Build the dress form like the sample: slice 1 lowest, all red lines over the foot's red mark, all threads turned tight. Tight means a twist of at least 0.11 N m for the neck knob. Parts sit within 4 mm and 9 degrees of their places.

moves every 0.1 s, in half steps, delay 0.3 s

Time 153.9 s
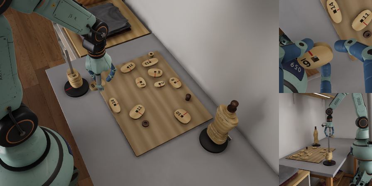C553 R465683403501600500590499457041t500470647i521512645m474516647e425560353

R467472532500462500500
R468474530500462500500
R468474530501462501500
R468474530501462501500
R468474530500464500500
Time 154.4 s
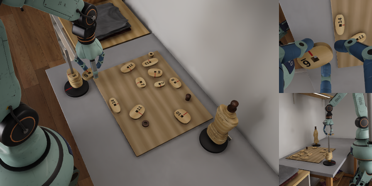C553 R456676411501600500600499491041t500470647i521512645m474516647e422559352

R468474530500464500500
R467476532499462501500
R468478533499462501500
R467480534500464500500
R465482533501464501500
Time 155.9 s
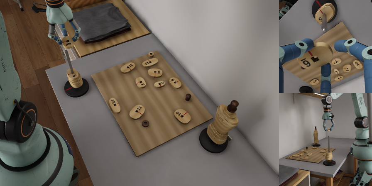C553 R428661438500600499557500582041t500470647i521512645m474516647e419560360

R496498504500496500500
R499500501
hold
hold
R497510500500498500500
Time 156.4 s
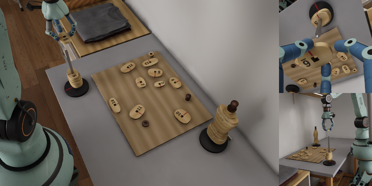C553 R425660441500600500549500587041t500470647i521512645m474516647e419561362

R494522500t500504499i501500500m503494498
R489536500500496497500i501501500
R486546497500496497500t500503499m502495498
R490544499501496499500i501501500m503495499
R494536500m503496499
R499532501
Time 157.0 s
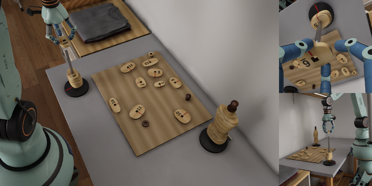C553 R423668441501600500546500589042t500470647i522513645m473516647e418562365

R500530500
R500532500499500499500
R500534500496500496500
R500538503490500493500
R499540504484500490500
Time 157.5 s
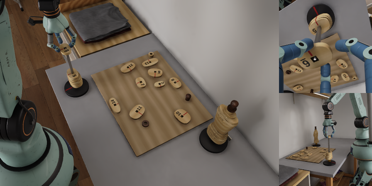C553 R423677441502600500546499589043t500470647i522513645m472516647e419563370

R499540504483500489500
R497540503483500489500
R499540501484500488500
R497542503484500488500
R497544503483500489500
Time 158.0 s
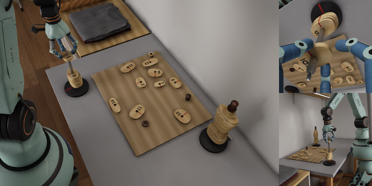C553 R423687441510598486546508589043t500470647i522513645m472516647e417569383

R500548503484500490500
R499558501491500494500
R499566501
R500558500
R500542500500500500500
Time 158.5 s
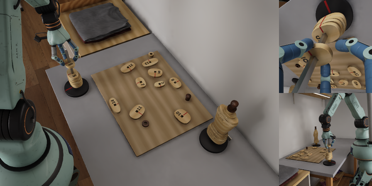C553 R423700441519594473547516587043t500470647i522513645m472516647e415579397

R500530500
R500520500t500502499m503498499
R500510500t500501500m501499500
R500504500t500499500i501501500m499500500
Rt500497500i503502500m497501500
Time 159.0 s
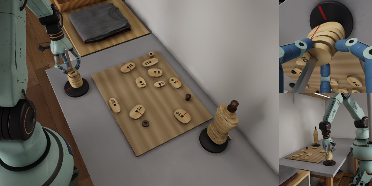C553 R423711441519594472547516587043t500470647i522513645m472516647e414584403

Rt500495500i505503500m495502500
Rt500490500i510505501m492504500
Rt500493500i509505501m495503500
Ri507504501
hold
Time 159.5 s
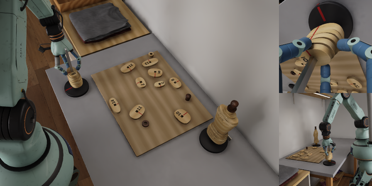C553 R423712441519594473547516587054t500464647i527516646m468518647e414585404

hold
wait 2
R500488500
R500474500
R500452500
R500428500501500501500
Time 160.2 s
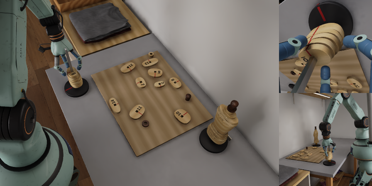C553 R423712441519594473547516587064t500460647i534520647m465520647e414584403

R500412497509500506500
R501408496517500511500
R503406494524500515500
R503404494529500519500
R503404494526500519500
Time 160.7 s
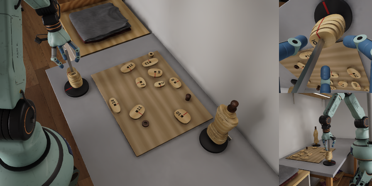C553 R423694441517596477546513588064t500460647i534520647m465520647e416573389

R508400497521500515500t500501500i499499500m501499500
R530412501510502510500t500503499i496498499m504498499
R555436506t500501500i499500500m501500500
R579482510499504501500t500503499i497498499m504498499
R598520511t500500501i501500500m500500501
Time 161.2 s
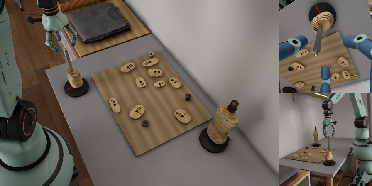C553 R425666441501600501546499589062t500461646i533519646m466519647e419561364

R601544511500504500500m500499500
R598554511499506499500i501501501m499500501
R589562511500506497500
R585572510500504497500
R581578509501504499500
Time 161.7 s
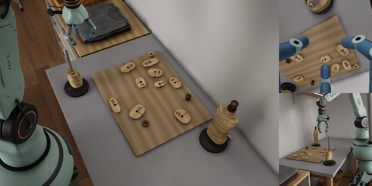C553 R447669443499600500549500587059t500462647i532518646m467518647e426565371

R581580509501504499500
R579582510500504497500
R578582509499504499500
R577582510500506500500
R577580510501506499500
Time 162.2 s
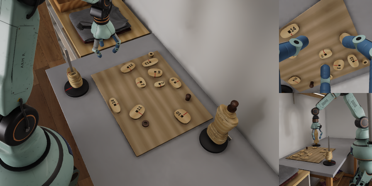C553 R470688445500600500553500585060t500462647i533519647m467519647e439575385

R578582509
R576580507501504499500
R568570507501504499500
R557558508500504497500
R537540505
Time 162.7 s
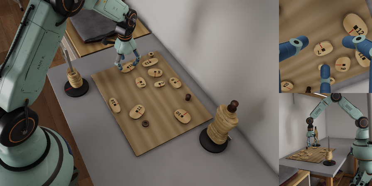C553 R493712448499600500557501582060t500462647i533519647m467519647e455592395

R524526501
R510512501
hold
hold
R500498500
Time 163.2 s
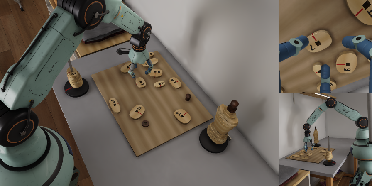C553 R503722448500600500558500581060t500462647i533519647m467519647e462601399

hold
hold
R500514500
R500528500500498500500
R500546500
R500556500
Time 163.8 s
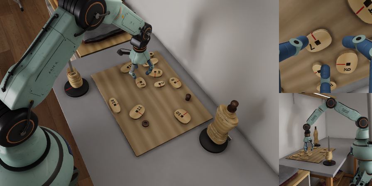C553 R503723448500600500558500581060t500462647i533519647m467519647e462602399

R501548501
R500534500
hold
hold
R499500501
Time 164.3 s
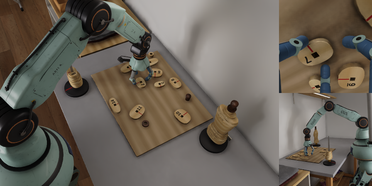C553 R503735449500600500557500582060t500462647i533519647m467519647e464609403

Rt500506500i495497500m506497500
hold
Rt500506500
Ri495497500
Rt500504499i497498499m505497498
